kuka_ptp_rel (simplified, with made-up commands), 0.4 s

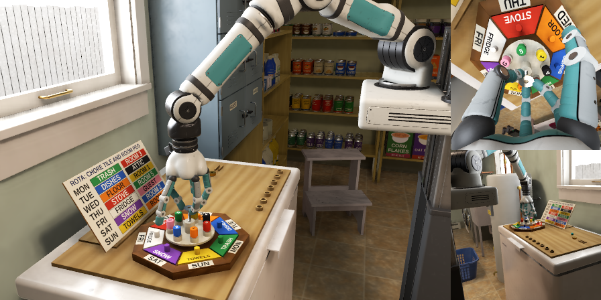R joints -41 59 75 0 46 -136, 545 419 118, -1 0 -100, -100 6 1, 23, tips 0 -17 146, 89 -29 145, 12 16 146, -12 17 146, -89 -29 145. Torso joints 861. Base. Camera 162 1226 568, 31 -89 -32, -94 -33 -1

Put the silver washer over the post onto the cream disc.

PTP_REL {A1 0.00, A2 1.01, A3 -0.54, A4 0.00, A5 -0.47, A6 0.00}
GRIP(8.0)
